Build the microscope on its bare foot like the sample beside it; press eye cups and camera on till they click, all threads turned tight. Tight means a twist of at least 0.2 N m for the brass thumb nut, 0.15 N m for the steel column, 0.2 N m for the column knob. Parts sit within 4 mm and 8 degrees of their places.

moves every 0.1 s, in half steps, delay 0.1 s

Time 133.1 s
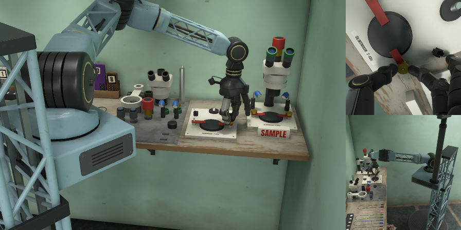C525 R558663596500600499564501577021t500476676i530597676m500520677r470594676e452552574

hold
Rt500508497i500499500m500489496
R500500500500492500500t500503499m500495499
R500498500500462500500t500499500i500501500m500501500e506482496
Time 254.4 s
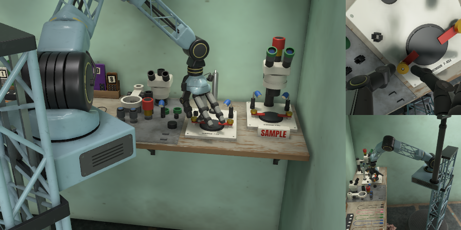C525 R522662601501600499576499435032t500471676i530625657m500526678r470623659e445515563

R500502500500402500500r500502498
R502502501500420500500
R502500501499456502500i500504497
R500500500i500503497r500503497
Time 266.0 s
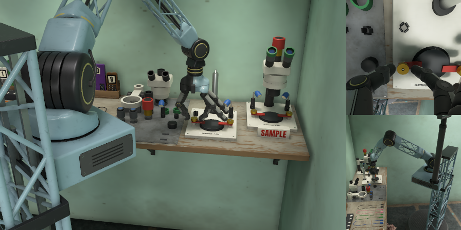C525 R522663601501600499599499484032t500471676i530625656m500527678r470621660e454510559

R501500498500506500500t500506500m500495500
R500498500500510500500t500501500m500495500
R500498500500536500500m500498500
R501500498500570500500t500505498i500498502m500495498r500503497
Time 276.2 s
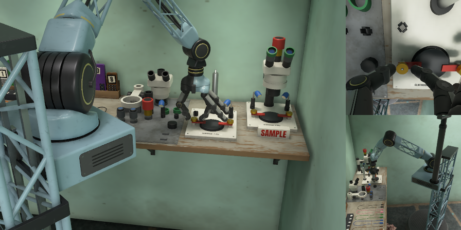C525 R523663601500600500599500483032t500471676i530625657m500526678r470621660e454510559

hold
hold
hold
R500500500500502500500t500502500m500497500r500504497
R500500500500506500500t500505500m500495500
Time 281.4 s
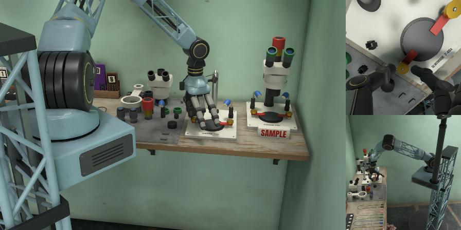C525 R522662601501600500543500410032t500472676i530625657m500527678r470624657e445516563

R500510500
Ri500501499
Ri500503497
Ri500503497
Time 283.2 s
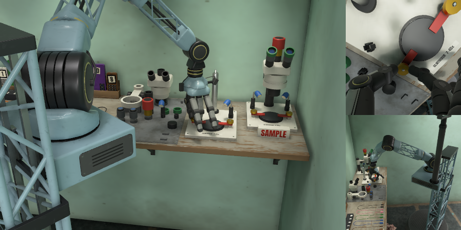C525 R522664601501600500536500407020t500477675i530614665m500520677r470614665e444517564

R501498498500536500500i500492505r500492505
R501498498500538500500i500492505r500492505
R501498498500540500500i500492505r500492505
R498498499500540500500
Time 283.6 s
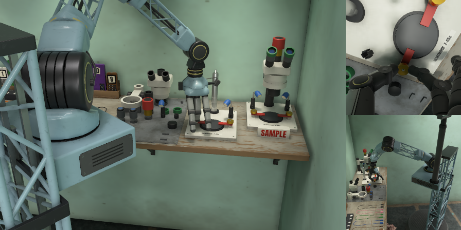C525 R522664601501600500511500401019t500477675i530604672m500520677r470604672e441520565

R500498500500540500500
R500498500500538500500
R501498498500528500500
hold
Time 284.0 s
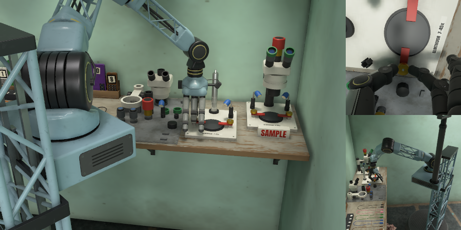C525 R522664601501600500488500401019t500477675i530599675m500520677r470599675e439522566

hold
Rt500521491i500500499m500469486r500500499
Rt500510497m500485495
Rt500499500i500501500m500499500r500501500
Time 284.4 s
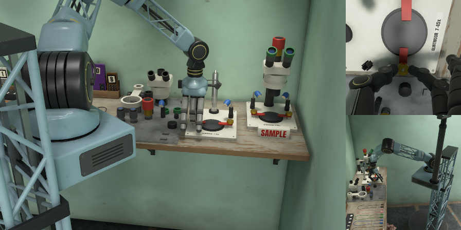C525 R522664601501600500482500402019t500477675i530598675m500520677r470598675e439522566

Ri500501500m500501500r500501500
R500500500
Rt500500499
Rt500499499m500501499
Rt500495500i500505498m500506500r500505498
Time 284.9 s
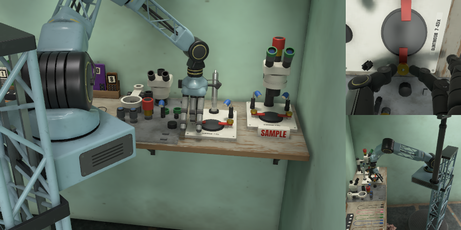C525 R522664601501600500482500402024t500475676i530599675m500522678r470599675e439522566

Rt500490500i500515491m500511500r500515491
Rt500489500m500512500
Rt500492500i500509493m500508500r500509493
Rt500496500i500513489r500513489
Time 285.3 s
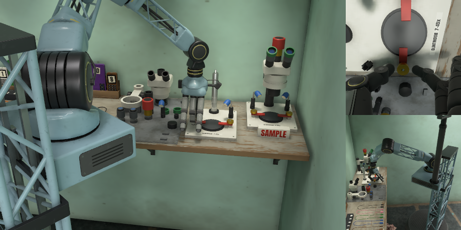C525 R522664601501600500482500402044t500465676i530611668m500533677r470611669e439522566

Rt500499500i500513490r500513489
Ri500513490
hold
Rr500507494
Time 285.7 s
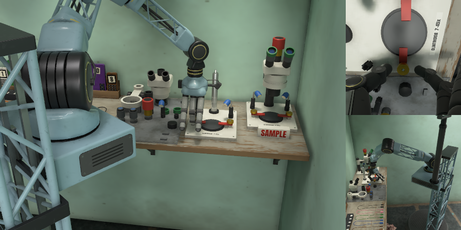C525 R522664601501600500482500402048t500463676i530623659m500535678r470618663e439522566

Ri500502498
R500488500r500503497
R500474500r500504496
R488452509500510500500
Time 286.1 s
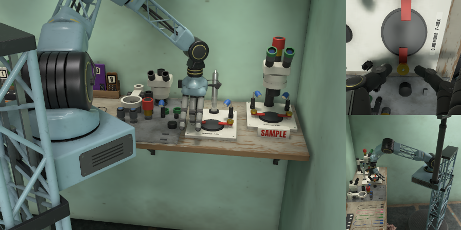C525 R522662601501600500482500402048t500463676i530623659m500535678r470621660e438521566

R472438519500522500500i500503497
R446434538500540500500
R425444553500556500500
R412458566499568502500
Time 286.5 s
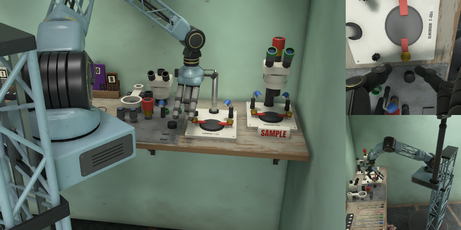C525 R517652605501600500468500405048t500463676i530623659m500535678r470621660e431517564

R409468567499570502500r500505496
R412474566500570500500e413536500
R413478564500568500500r500503497e413544500
R411480563500566500500
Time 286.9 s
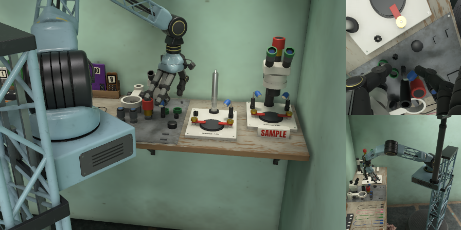C525 R500644618500600500428500431048t500463676i530622659m500535678r470624657e414520563

R413482564499566502500
R416484561502566501500
R429492553502556501500
R444500541500542500500
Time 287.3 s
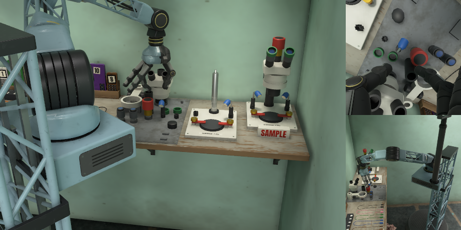C525 R480640633501600500403501476048t500463676i530622659m500535678r470625657e398529562

R470510523499524502500
R488516509502510501500
R498514499502502501500
hold
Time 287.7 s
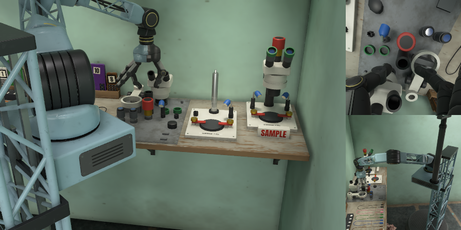C525 R474642637500600500400500491048t500463676i530622659m500535678r470625657e396532563

hold
R503500499
hold
hold
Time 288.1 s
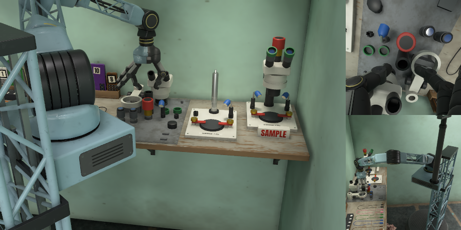C525 R474643637500600500400500491048t500463676i530622659m500535678r470625657e396532563

R500510500
R499520497
R499534497498498499500
R501538498
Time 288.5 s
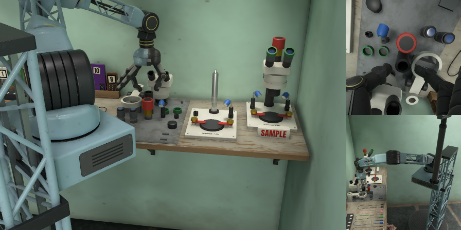C525 R474646637500600500400500491048t500463676i530622659m500535678r470625657e396533563

R500534500
R500524500
R500512500
hold
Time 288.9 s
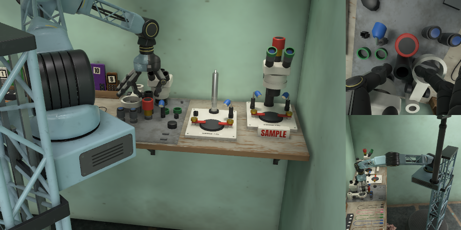C525 R474652637500600500400500490048t500463676i530622659m500535678r470625657e396537564

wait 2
Rt500503500i500502498m500498500
Rt500505500m500496500
hold
Rt500505500m500496500
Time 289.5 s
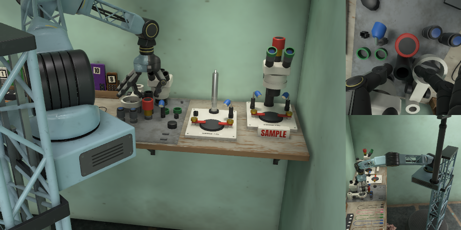C525 R474652637501600500400500490043t500466676i530622660m500532677r470625657e396537564

Rt500504500m500496500
Rt500504500
Rt500504500m500496500
Rt500499500
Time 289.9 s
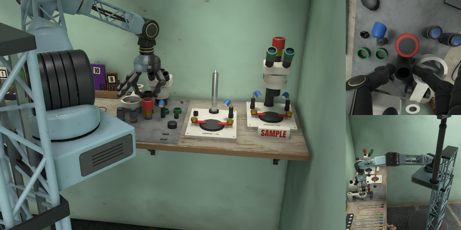C525 R474652637501600500400501490035t500471676i530621660m500529678r470625657e396537564

Rt500506498i500502498m500490497r500497503
Rt500514496i500498501m500479493r500493506
Rt500522492i500495504m500471488r500493506
Ri500493505r500492506
